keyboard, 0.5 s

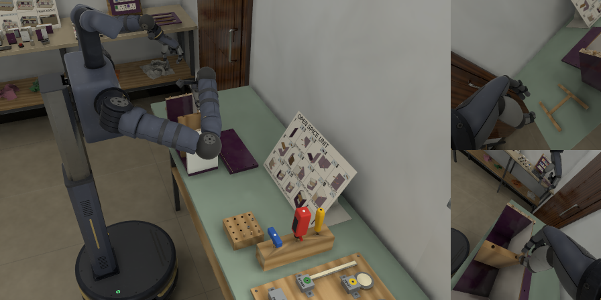R -111 954 1490, 0 100 0, -28 0 96, 0, tips 15 36 124, 16 56 125, 6 44 73, -10 41 64, -22 39 58. L -255 925 1852, 0 100 0, -99 0 -14, 36, tips 15 -21 124, 23 -72 125, 6 -72 125, -10 -40 66, -22 -39 60. Base. Camera 2086, 0 63 78, 100 -1 0

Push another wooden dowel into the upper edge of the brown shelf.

R> d1 f12 thumb 1 1 1 L> x1
